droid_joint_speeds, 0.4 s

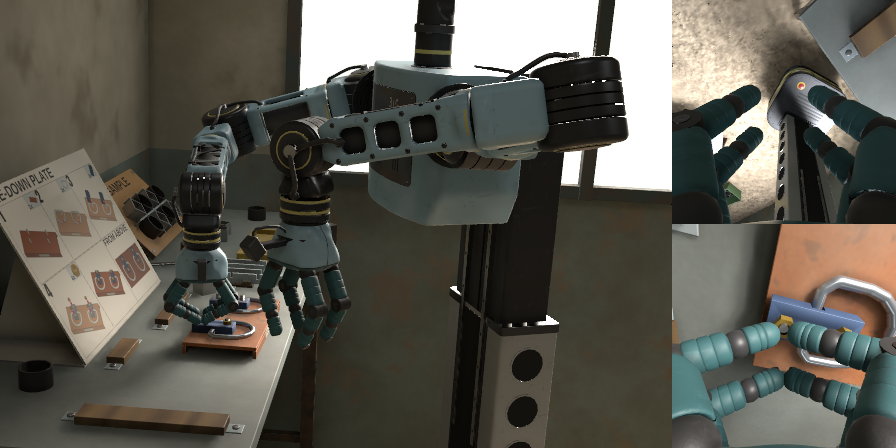R joints 73 26 -95 101 72 -81 -96, 410 -42 36, 0 0 -100, -99 12 0, 4, tips 19 -10 110, 19 10 111, -19 7 109, -19 -7 110. L joints 4 105 -9 133 98 -76 158, 340 337 171, 0 1 -100, 47 -88 -1, 33, tips 19 25 131, 19 -25 131, -19 -25 131, -19 25 131. Torso joints 754. Base. Camera 591 1291 546, -28 -93 -24, -96 28 4

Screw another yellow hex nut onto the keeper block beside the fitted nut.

[-0.17, 0.07, 0.21, -0.05, -0.11, -0.11, 2.03, 1.00, 0.000, 0.010, -0.007, 0.000, -0.010, -0.011, 0.000, -0.006, -0.011, 0.000, 0.008, -0.011, 0.00, 0.00, -0.01, 0.00, -0.01, 0.01, 0.00, 0.70, 0.000, 0.000, 0.000, 0.000, 0.000, 0.000, 0.000, 0.000, 0.000, 0.000, 0.000, 0.000, 0.002, 0.000, 0.000, 0.000]
